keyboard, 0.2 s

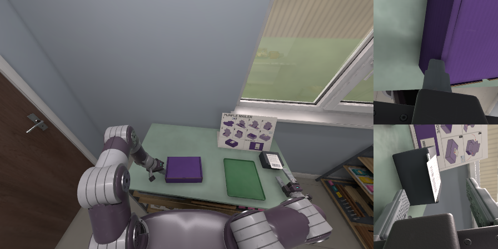R 622 800 370, -2 10 99, 1 -99 10, 84. L -154 801 389, 42 90 9, 91 -42 1, 0. Base. Camera 889, 0 69 73, 100 0 0

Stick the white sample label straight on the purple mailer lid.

R> d5 f9 w23 q1 x40
